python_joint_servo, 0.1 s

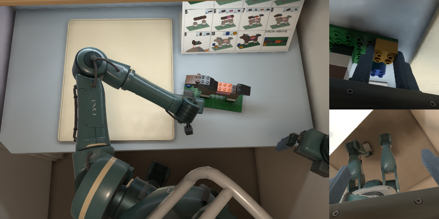R joints -20 140 57 113 -38 91 -123, 316 -169 376, 0 0 -100, 0 -100 0, 110. L joints 90 38 -114 122 -131 78 -68, 435 157 29, 45 14 -88, -30 95 0, 31. Torso joints 316. Base. Camera 112 84 1028, 24 12 -96, 45 -89 0
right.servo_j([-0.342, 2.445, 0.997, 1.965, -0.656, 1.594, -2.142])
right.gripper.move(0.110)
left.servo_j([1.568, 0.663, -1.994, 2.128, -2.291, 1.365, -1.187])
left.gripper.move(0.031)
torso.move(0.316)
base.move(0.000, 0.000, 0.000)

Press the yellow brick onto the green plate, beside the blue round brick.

right.servo_j([-0.343, 2.445, 0.997, 1.965, -0.656, 1.593, -2.141])
left.servo_j([1.569, 0.666, -1.992, 2.125, -2.281, 1.360, -1.195])
left.gripper.move(0.046)
